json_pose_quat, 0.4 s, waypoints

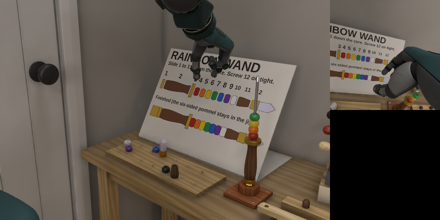R 658 -148 262, 33 28 -90, 70 -71 4, 17, tips 15 25 124, 15 69 125, 6 43 74. Camera -128 -325 434, 90 32 -31, 33 -94 0
{"arm": {"position": [0.658, -0.148, 0.262], "rotation": [0.067, -0.901, -0.373, -0.210], "gripper": 0.017, "thumb": [0.015, 0.025, 0.124], "index": [0.015, 0.069, 0.125], "middle": [0.006, 0.043, 0.074]}}

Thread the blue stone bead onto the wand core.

{"arm": {"position": [0.694, -0.066, 0.137], "rotation": [0.059, -0.845, -0.518, -0.123], "index": [0.015, 0.069, 0.126], "middle": [0.006, 0.044, 0.073]}}
